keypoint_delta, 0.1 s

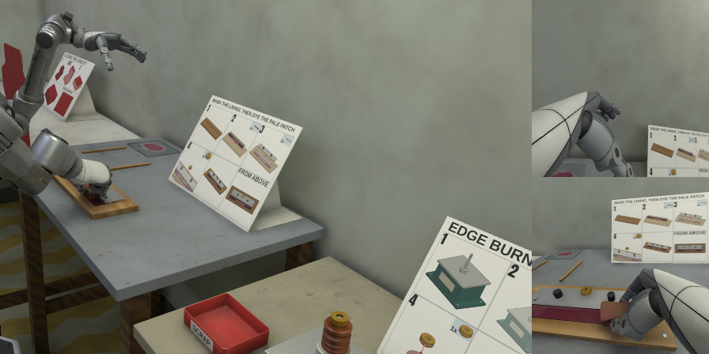R -424 514 1215, -29 80 52, 88 1 48, 8, tips 16 33 135, 17 67 136, 7 48 73, -11 45 65. L -420 211 1566, 72 56 -42, -63 26 -73, 104, tips 9 10 133, 25 -112 135, 7 -113 135, -11 -113 131. Camera 558, 3 34 94, 100 -9 0

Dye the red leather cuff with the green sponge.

R517481481506500504492500496t500507499i501495499m500500500r500500499 L500500500500500500500500500
